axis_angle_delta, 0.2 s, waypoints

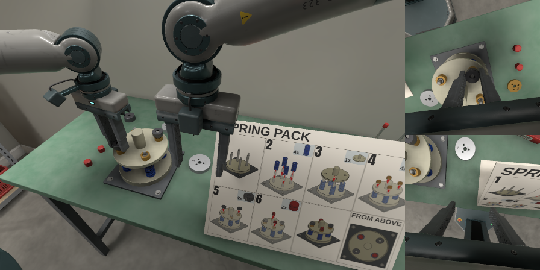R 386 113 207, 0 0 -100, 0 -100 0, 80. L 444 374 137, 0 0 -100, 11 99 0, 31. Base. Head 17 41. Camera 135 28 524, 72 22 -66, 29 -96 0

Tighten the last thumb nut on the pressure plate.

right position: 0.0 0.0 0.0
left position: 0.0 0.0 0.0; rotation: -0.10 0.15 0.98 0.5; gripper: 4.5
base: 0.0 0.0 0.0
head: -0.8 -0.2
